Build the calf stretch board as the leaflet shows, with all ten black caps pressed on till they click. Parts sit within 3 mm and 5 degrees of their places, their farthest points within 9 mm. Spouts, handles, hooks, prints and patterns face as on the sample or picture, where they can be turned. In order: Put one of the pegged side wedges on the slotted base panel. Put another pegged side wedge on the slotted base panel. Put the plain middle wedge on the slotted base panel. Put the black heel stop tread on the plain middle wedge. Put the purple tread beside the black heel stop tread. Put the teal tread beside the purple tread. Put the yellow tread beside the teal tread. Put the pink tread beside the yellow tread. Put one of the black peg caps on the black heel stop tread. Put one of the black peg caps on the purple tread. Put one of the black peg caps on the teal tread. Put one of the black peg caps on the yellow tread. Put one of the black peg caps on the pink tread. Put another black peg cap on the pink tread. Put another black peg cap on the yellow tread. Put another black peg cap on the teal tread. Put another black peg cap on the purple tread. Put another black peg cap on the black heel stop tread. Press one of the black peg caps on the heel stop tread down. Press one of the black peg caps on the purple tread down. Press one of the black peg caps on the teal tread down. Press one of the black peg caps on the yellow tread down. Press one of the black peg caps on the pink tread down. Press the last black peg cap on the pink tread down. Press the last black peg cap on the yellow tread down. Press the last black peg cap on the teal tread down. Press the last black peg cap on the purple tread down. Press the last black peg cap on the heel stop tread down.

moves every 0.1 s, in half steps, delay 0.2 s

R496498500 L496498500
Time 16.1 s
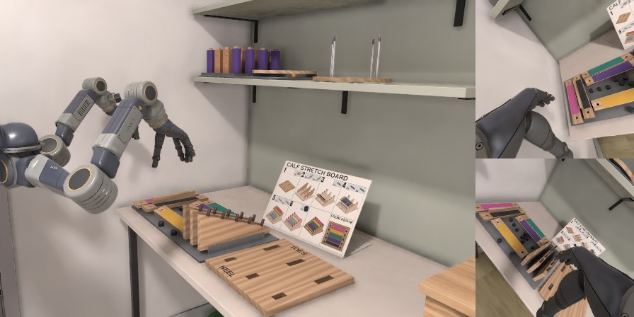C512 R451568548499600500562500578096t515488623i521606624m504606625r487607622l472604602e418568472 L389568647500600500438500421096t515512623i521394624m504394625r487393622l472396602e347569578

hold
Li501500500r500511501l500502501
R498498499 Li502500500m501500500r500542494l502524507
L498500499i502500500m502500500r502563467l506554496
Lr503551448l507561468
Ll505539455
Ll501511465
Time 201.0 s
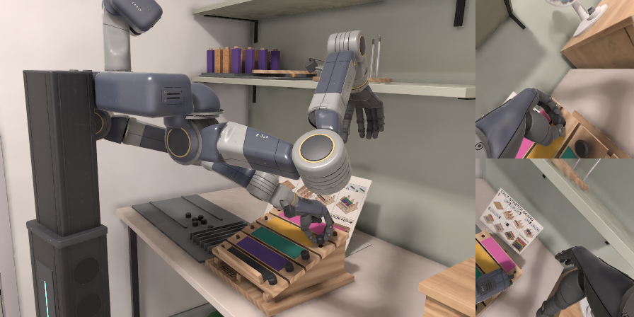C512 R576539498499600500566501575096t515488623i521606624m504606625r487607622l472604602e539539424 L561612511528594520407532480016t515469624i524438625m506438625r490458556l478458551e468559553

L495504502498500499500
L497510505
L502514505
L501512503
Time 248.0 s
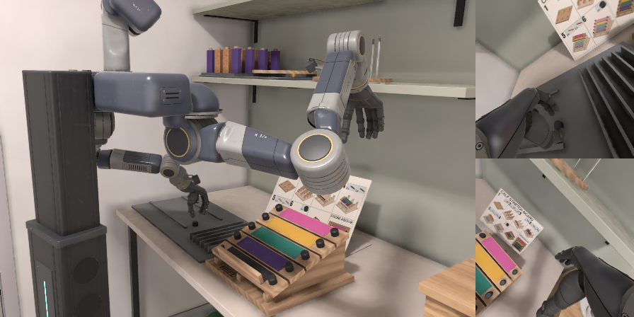C512 R576539498499600500566500575096t515488623i521606624m504606625r487607622l472604602e539539424 L466634613502600503436503423032t514477624i524429625m506430625r490460565l478461559e368576592

L497508501
hold
hold
hold
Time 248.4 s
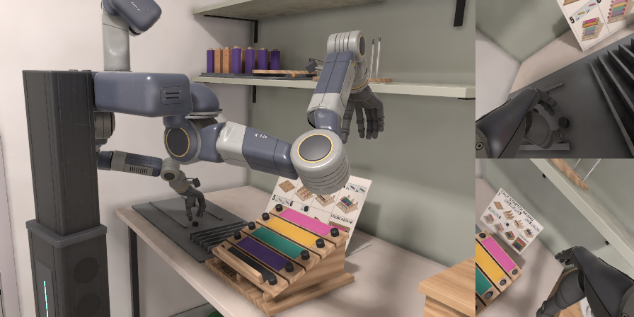C512 R576539498499600500566501575096t515488623i521606624m504606625r487607622l472604602e539539424 L462640620500600500442500419032t514477624i524429625m506430625r490460565l478461559e368577592

hold
L501498498
hold
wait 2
L496518498
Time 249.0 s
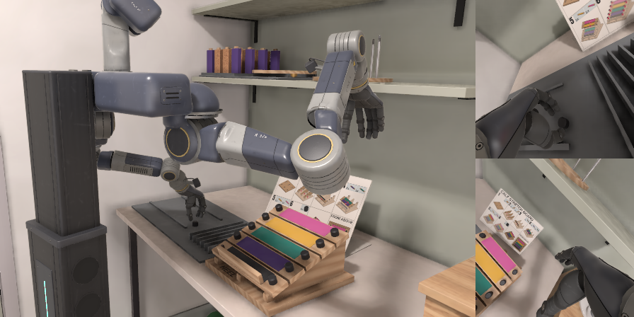C512 R576539498499600500566501575096t515488623i521606624m504606625r487607622l472604602e539539424 L462639620500600500441500419032t514477624i524429625m506430625r490460565l478461559e368577592

L496532495500498500500
L497530496
L498518499
hold
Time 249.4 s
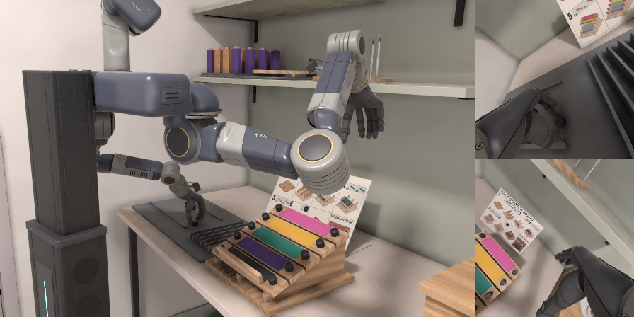C512 R576539498499600500566500575096t515488623i521606624m504606625r487607622l472604602e539539424 L462644619500600500442500418032t515477624i524429625m506430625r490460565l478461559e368579591

hold
hold
Lt500495500i500508500m500505500
Li500510500
Li500505500m500505500
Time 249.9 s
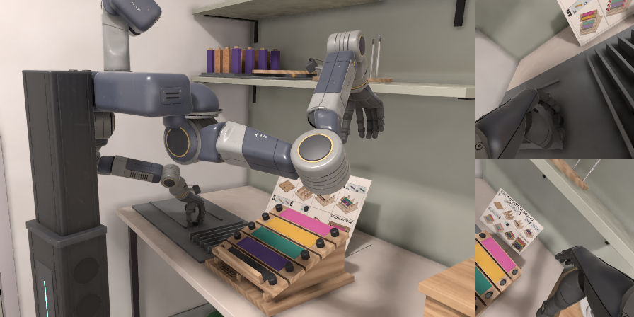C512 R576539498499600500566500575096t515488623i521606624m504606625r487607622l472604602e539539424 L462645619500600500442500418032t515477624i524430625m506430625r490460565l478461559e369580590

Lt500496500i499504500m500505500
L498498499t500496500m500505500
L499494497t500496500
L502478488501504498500t501491497i499504498m500504498
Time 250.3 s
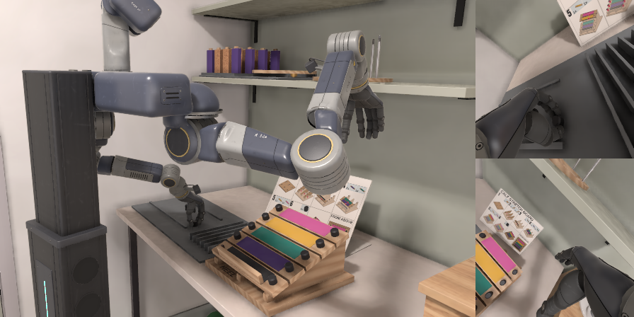C512 R576539498499600500566501575096t515488623i521606624m504606625r487607622l472604602e539539424 L462645619500600500442500418020t515471624i524438625m506436625r490460565l478461559e369580590

L507464470504508497500t502481494i499509497m500508496r500500497l501500497e495488506
L515458436508516497500t502479493i499509497m500509496
L525460405511524497500t502481494i499510497r500500497
L533464386512528495500t501482494i498509497r500500497l501499498e514516494
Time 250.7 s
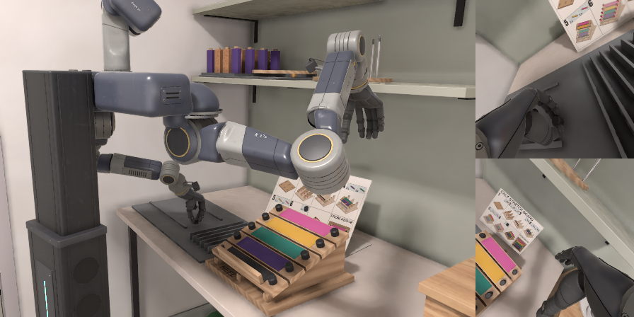C512 R576539498499600500566501575096t515488623i521606624m504606625r487607622l472604602e539539424 L464640615501600502439503421016t515469624i524439625m506438625r490460564l479461558e368579591

L536468379512528495500t501483494l501499498e524520497
L535470376513530493500t501484495i498508498r500500497l500500498e533524497
L535472376513530493500t501485496m499508497r500500497l500500498e540528496
L534474378513530493500i499507498l500500498e550532495
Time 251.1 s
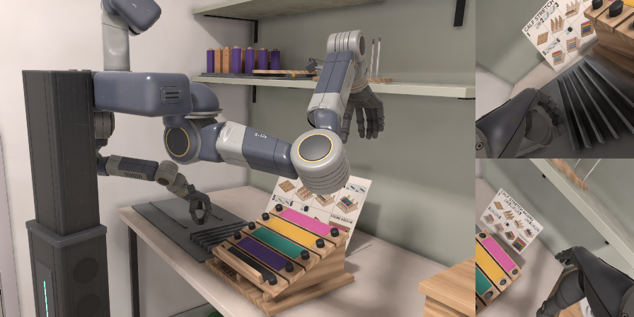C512 R576539498499600500566500575096t515488623i521606624m504606625r487607622l472604602e539539424 L471632590506599511424512436016t515469624i523439625m507438625r491460561l479460555e370582590

L534476378512532490500t501486496r499499498l500499498e557534489
L535478376510532489500t501487496i499506498m500507497l500499498e563536483
L534478378510530489500t501488496m500506497
L533482384510528489500t501489497i499505498m500506498r500499499l500499499
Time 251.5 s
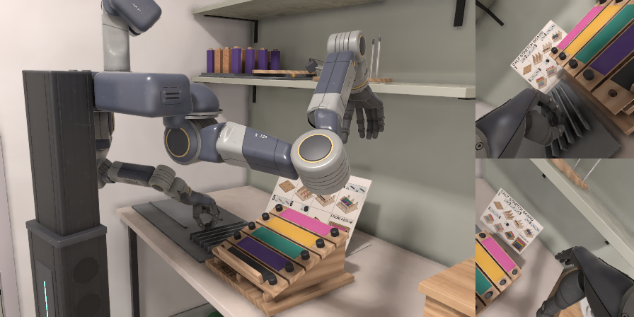C512 R576539498499600500566501575096t515488623i521606624m504606625r487607622l472604602e539539424 L480627564516597518412522457016t515470624i524439625m506438625r490460558l479460552e381589588

L531492397507526490500m500505498
L527506431504518493500t501487496m500506498r500499499
L519518465503510495500t501486496i499506498r500498499
L508516489m499507497
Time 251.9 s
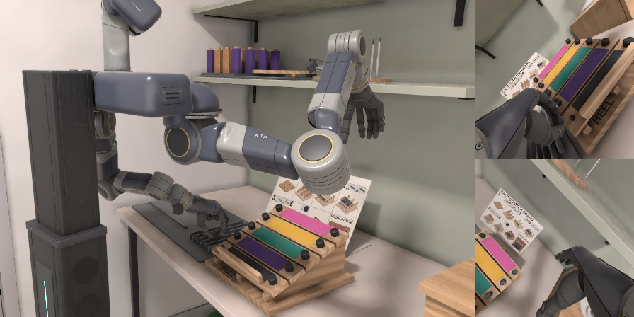C512 R576539498499600500566500575096t515488623i521606624m504606625r487607622l472604602e539539424 L488624540526594520408531477017t515470624i523439625m506438625r490459557l478458551e395597581

Lt501486496i499507498
L497500501498502499500
Lt501485496
L497498501500500500500
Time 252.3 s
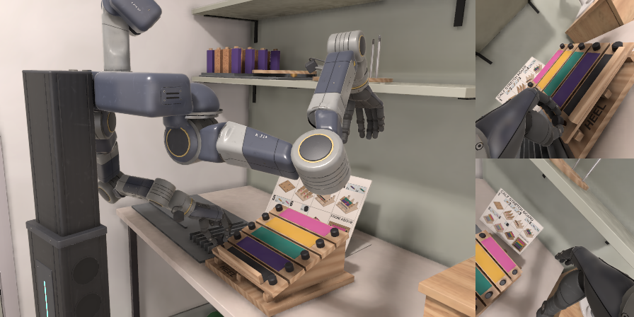C512 R576539498499600500566501575096t515488623i521606624m504606625r487607622l472604602e539539424 L490627538528594520408532480016t515470624i524439625m506438625r490457556l478458551e397599579

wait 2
Lt501487496i499506498
hold
Lm500506498
L496500500
hold
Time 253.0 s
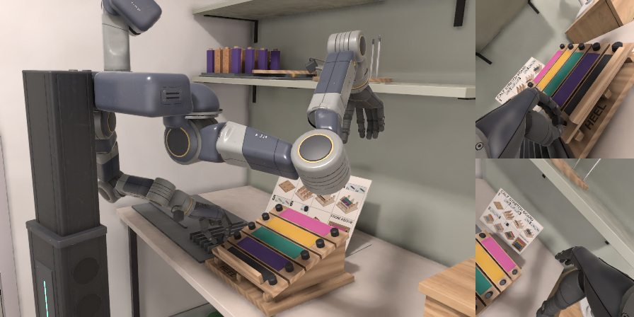C512 R576539498499600500566500575096t515488623i521606624m504606625r487607622l472604602e539539424 L490626538528594520407532480016t515470624i524439625m506438625r490457556l478458551e397599579

Lt501488496
hold
hold
L502506501t501486496m500507497
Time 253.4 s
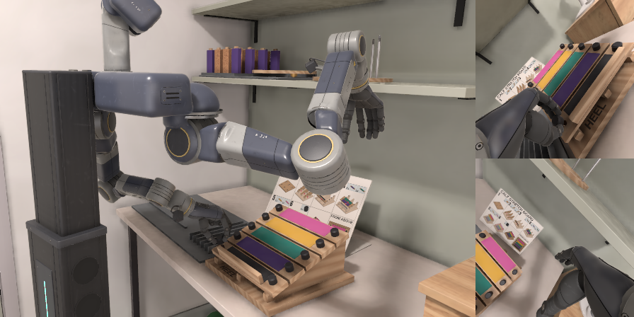C512 R576539498499600500566500575096t515488623i521606624m504606625r487607622l472604602e539539424 L490626538528594520407532480016t515469624i524439625m506437625r490457556l478458551e397598580

L504514502t501485496i499507498m500508497
L504518502
L503516504
L503512504
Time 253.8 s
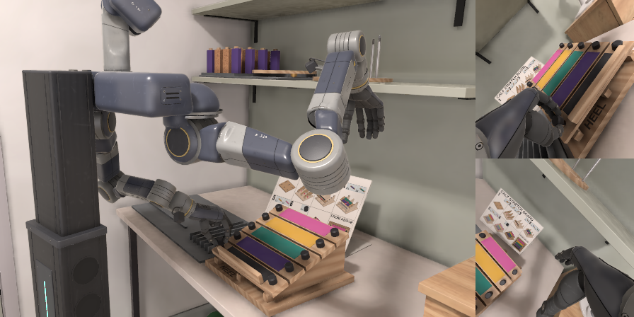C512 R576539498499600500566500575096t515488623i521606624m504606625r487607622l472604602e539539424 L491628538528594520407532480016t515469624i524439625m506438625r490457556l478458551e397598580

L501506503
Lt500486496i499506498m500507497
L497500501t500487496
Lm500506497
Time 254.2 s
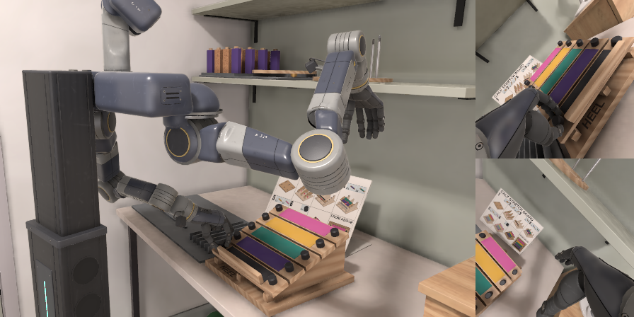C512 R576539498499600500566500575096t515488623i521606624m504606625r487607622l472604602e539539424 L492631539528594520407532480016t515470624i524440625m506438625r490457556l478458551e397598580

hold
L497500501t500491498i499504499m500505499
Lt500497500i500501500m500502500
L497502501t500501500i500499500m500499500
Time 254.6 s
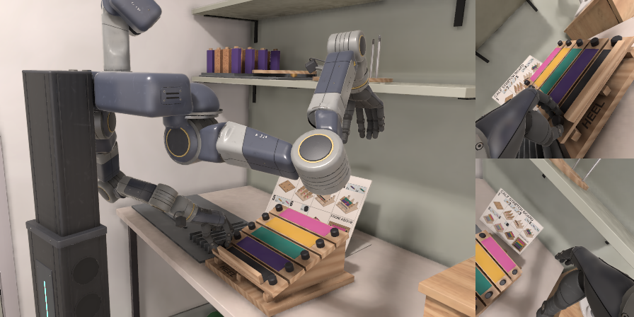C512 R576539498499600500566500575096t515488623i521606624m504606625r487607622l472604602e539539424 L492631539528594520407532480016t515470624i524440625m507438625r490457556l478458551e397598580

Lt500502500i500498500m500498500
L497500501t500503500i500497500m500497500
Lt500504500i500496500m500496500
L498496499t500504500i500493500m500494500r500502504l501502502
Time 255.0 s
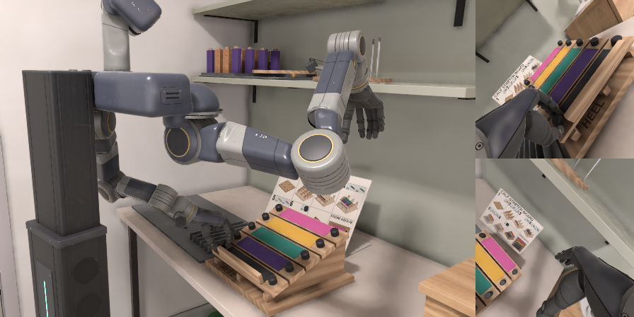C512 R576539498499600500566500575096t515488623i521606624m504606625r487607622l472604602e539539424 L492631539528594520407532480020t514472624i524438625m507436625r490457556l478458551e396598580

L496494498r500501504l500502505
L495488497t501502500r500502507l500501504
L488472494l500501503
L484458492r500500503l500500502
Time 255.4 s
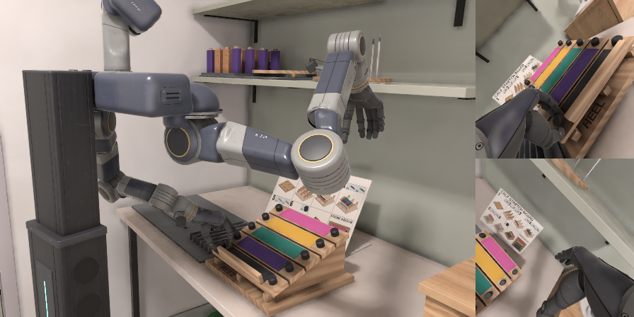C512 R576539498499600500566501575096t515488623i521606624m504606625r487607622l472604602e539539424 L492631539528594520407532480030t514476624i524431625m507430626r490459559l479460553e397598580

L488470494r500500502
Lr500500502l500500502
L498498499
Lr500500502l501500502
